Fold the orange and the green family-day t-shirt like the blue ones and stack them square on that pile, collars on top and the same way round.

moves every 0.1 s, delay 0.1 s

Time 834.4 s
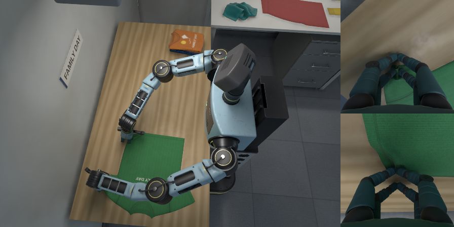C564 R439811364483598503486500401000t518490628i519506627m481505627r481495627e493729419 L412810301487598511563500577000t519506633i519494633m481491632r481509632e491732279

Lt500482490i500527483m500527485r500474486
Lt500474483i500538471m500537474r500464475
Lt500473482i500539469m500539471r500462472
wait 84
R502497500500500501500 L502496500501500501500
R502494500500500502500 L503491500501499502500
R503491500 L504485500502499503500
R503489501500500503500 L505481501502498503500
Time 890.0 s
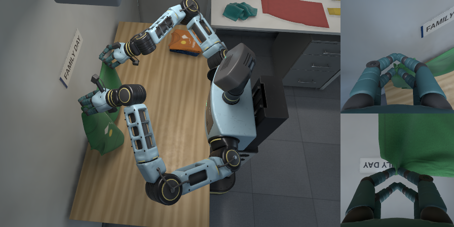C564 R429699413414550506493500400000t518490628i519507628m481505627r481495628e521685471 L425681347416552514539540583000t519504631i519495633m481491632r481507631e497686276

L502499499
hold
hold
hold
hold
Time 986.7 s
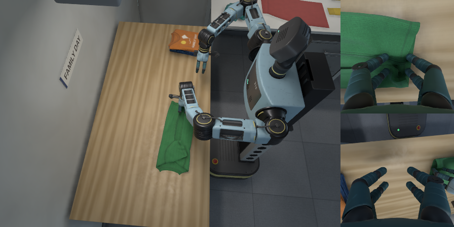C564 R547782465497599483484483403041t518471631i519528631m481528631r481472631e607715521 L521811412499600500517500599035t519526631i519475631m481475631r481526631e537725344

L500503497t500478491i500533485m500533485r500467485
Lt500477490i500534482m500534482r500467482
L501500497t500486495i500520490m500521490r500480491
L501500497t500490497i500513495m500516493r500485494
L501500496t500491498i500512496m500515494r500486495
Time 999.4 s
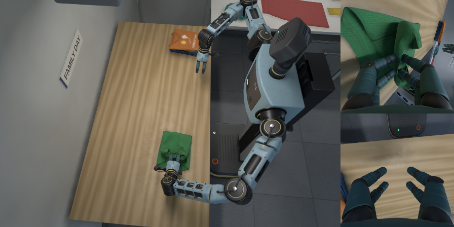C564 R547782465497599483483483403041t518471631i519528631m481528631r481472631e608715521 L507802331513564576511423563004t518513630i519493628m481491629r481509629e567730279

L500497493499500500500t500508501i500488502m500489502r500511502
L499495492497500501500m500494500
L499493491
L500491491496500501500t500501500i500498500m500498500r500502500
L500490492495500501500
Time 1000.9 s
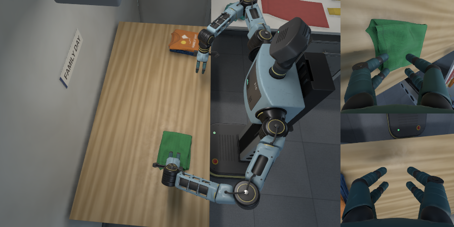C564 R547782465497599483483483403041t518471631i519528631m481528631r481472631e607715521 L505789324508587549515450585034t518525631i519475631m481475631r481525631e571719274

L502486513480500503500
L502490514479500504500
L502494515478500504500
L502496516478500504500
L502497517477500504500
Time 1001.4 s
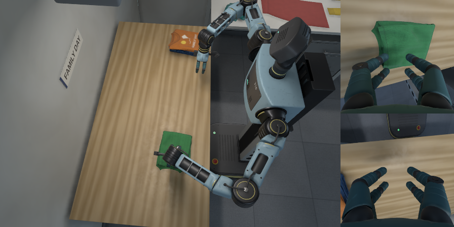C564 R547782465497599483483483403041t518471631i519528631m481528631r481472631e607715521 L506784329504597523517477596034t518525631i519475631m481475631r481525631e567715276

Re500500500 L502498518477500504500e473490521
L502498516481500504500
hold
L502499504494500501500
hold
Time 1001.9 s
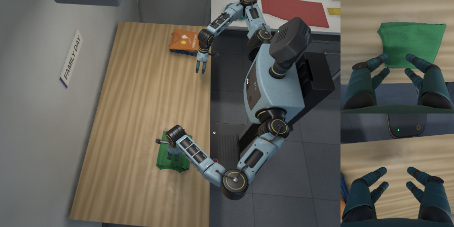C564 R547782465497599483483483403041t518471631i519528631m481528631r481472631e607715521 L506784334499600495517505598034t518525631i519475631m481475631r481525631e559712283

hold
hold
R497500491499500500500 L502501499
R494500482497500501500 L503502498501500500500
R491500472496500501500 L505503496
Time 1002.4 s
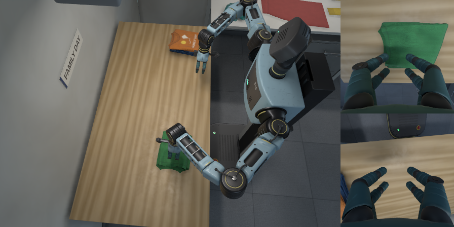C564 R546782464497599483483483403041t518471631i519528631m481528631r481472631e607715521 L507784335499600493517507598034t518525631i519475631m481475631r481525631e558712283

R489500466496500501500 L506504495
R488500462495500501500 L507505494501500500500
R487500459495500501500e461493490 L507506494501500500500
R486500457494500501500e459492488 L508506494502500500500
R486500455494500501500 L508507494
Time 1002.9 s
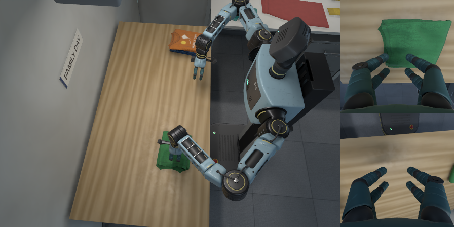C564 R542783451496597478484478404041t518471631i519528631m481528631r481472631e595713519 L508786333499600494517506598034t518525631i519475631m481475631r481525631e560713282

R485500453493500501500 L508508494
R484501452493500502500 L508508493502500500500
R483501450493500502500 L508509494
R483502449492500502500 L507509494
R483502449492500502500 L507510494501500499500
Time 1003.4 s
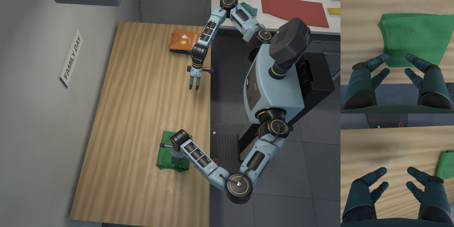C564 R535783433495595470484470406041t518471631i519528631m481528631r481472631e578711512 L511789330499600497517504598034t518525631i519475631m481475631r481525631e563714279

R482503449492500502500e463503472 L507511494502500499500
R482503450492500502500e465504470 L506511495
R482503450492500502500e467504469 L506511495502500500500
R483503451492500502500e470506469 L505511496
R482504452492500502500 L505512497502500500500
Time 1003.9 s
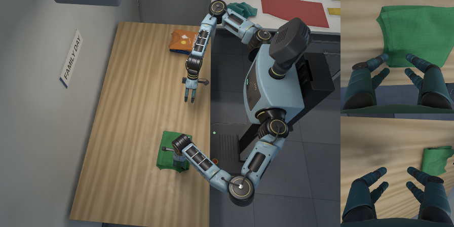C564 R528784413494592461485460409041t518471631i519528631m481528631r481472631e563712501 L513793328500600499517501599034t518525631i519475631m481475631r481525631e566716277

R483506454490501502500 L505512498
R483508456489501502500 L504512498
R483512458488500503500 L504512498
R483515460488500503500 L503512498
R484519463488500503500 L503512499
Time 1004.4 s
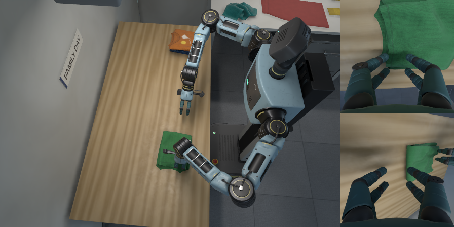C564 R521787394492586450485449415041t518471631i519528631m481528631r481472631e554717489 L515798327500600500517500599034t518525631i519475631m481475631r481525631e567717277

R485522465489500503500e491523477 L503512499
R487524468489501503500 L503512499
R489525470490501502500 L502512499
R492525473492501502500 L502511500
R494526475 L502510500
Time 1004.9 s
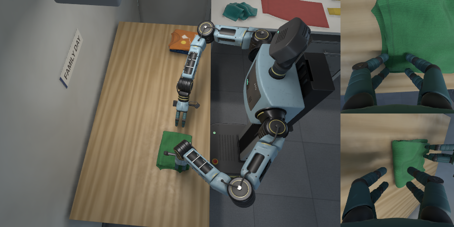C564 R515795379490578438487437424041t518471631i519528631m481528631r481472631e550727479 L515803326500600500517500599034t518525631i519475631m481475631r481525631e566719277

R495526478 L502509501
R497525482499500501500 L501508500
R498518488
R500510494
L501500501
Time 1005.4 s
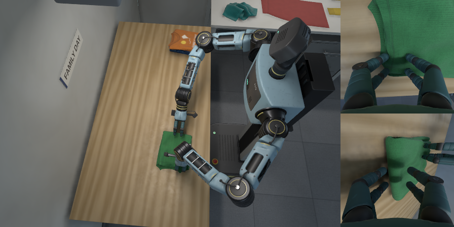C564 R513805370489575434487434426041t518471631i519528631m481528631r481472631e549735470 L516807326500600500517500599034t518525631i519475631m481475631r481525631e566720278

hold
R501500501
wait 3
R501499502
hold
hold
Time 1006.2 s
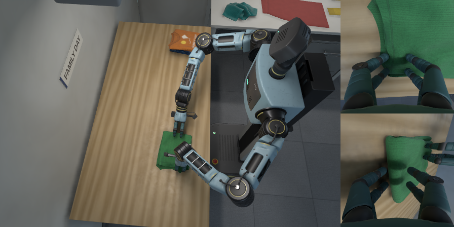C564 R512806369489575435487434426041t518471631i519528631m481528631r481472631e549736470 L516808326500600500517500599034t518525631i519475631m481475631r481525631e566720278

hold
R501500501
hold
hold
R501499501
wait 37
R501500500t500503499i500495499m500495499r500505499
R501501499t500507498i500489497m500489497r500511497
R501502499t500504500i500494499m500494499r500506499
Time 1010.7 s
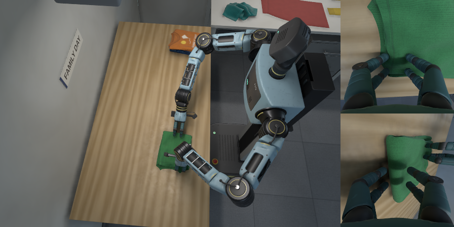C564 R512806370489575435487434426038t518472631i519527631m481527631r481473631e549736470 L516808326500600500517500599034t518525631i519475631m481475631r481525631e566720278

R501502499t500511497i500484495m500484495r500516495
R501502499t500501500i500498500m500498500r500502500
R501502499t500508498i500488497m500488497r500512497
R501502499t500499501i500501501m500501501r500499501
R501502499t500508498i500490497m500490497r500510497
